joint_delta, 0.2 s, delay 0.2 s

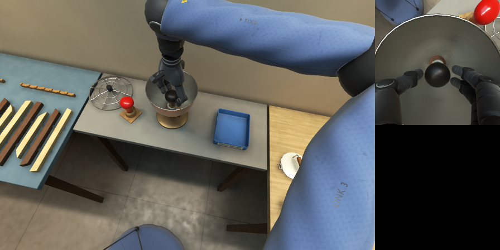R joints 115 20 -106 101 -78 21 122, 742 -4 158, 0 0 -100, 67 74 0, 63, tips 0 -44 177, 15 42 178, -15 42 178. Torso joints 538. Base. Camera 289 -118 779, 47 4 -88, 19 -98 6

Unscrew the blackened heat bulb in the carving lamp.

R488505518502485487863501t500500500i500500500m500500500
